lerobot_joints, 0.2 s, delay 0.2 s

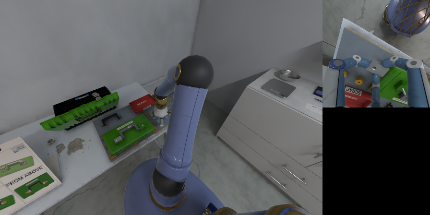R joints 70 25 35 123 -23 36 -102, 355 -240 67, 3 0 -100, 13 99 0, 31, tips 0 -24 132, 20 11 132, -21 11 132. Torso joints 450. Base. Camera -3 95 724, 49 -47 -73, -69 -72 0
{"j1.pos": 69.9, "j2.pos": 25.2, "j3.pos": 34.9, "j4.pos": 123.2, "j5.pos": -22.5, "j6.pos": 36.2, "j7.pos": -102.0, "grip.pos": 22, "thumb_x.pos": 0.0, "thumb_y.pos": -24.2, "thumb_z.pos": 131.8, "index_x.pos": 19.6, "index_y.pos": 10.8, "index_z.pos": 132.2, "middle_x.pos": -20.6, "middle_y.pos": 10.9, "middle_z.pos": 132.5, "t1.pos": 450.1, "forward.pos": 0.0, "left.pos": 0.0, "turn_left.pos": 0.0}

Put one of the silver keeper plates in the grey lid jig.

{"j1.pos": 66.0, "j2.pos": 30.6, "j3.pos": 29.5, "j4.pos": 124.3, "j5.pos": -28.3, "j6.pos": 29.4, "j7.pos": -97.9, "grip.pos": 11, "thumb_x.pos": 0.0, "thumb_y.pos": -22.1, "thumb_z.pos": 130.8, "index_x.pos": 15.2, "index_y.pos": 9.3, "index_z.pos": 130.2, "middle_x.pos": -15.2, "middle_y.pos": 8.9, "middle_z.pos": 129.5, "t1.pos": 450.2, "forward.pos": 0.0, "left.pos": 0.0, "turn_left.pos": 0.0}
